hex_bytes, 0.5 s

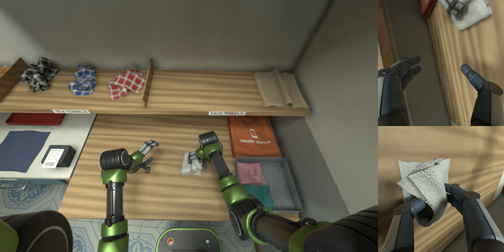R 18 903 403, -57 82 1, -82 -57 0, 7, tips 0 -16 143, 12 7 147, -12 9 147. L -174 744 379, 48 54 69, -31 84 -44, 78, tips 0 48 146, 12 -47 147, -12 -47 147. Base. Head 0 54. Camera 968, 0 81 58, 100 0 0

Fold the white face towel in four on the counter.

7E27AC91A9567FD817FFF800800800800800800800800800800800800800800800604800800800800800800800800800800800800800800
